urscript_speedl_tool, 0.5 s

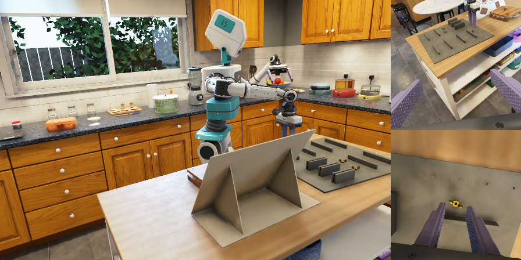R 421 468 1222, 1 100 1, -36 0 93, 39. L 611 222 1940, -3 50 -86, -100 3 5, 128. Base. Camera 535, -2 28 96, 100 6 0

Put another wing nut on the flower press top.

speedl(in_tool([-0.001, 0.001, 0.000, 0.00, 0.01, -0.71]), a=5) # right
rq_move(218) # right
speedl(in_tool([0.000, 0.000, 0.000, 0.00, 0.00, 0.00]), a=5) # left
rq_move(0) # left
set_base([0.000, 0.000, 0.000])
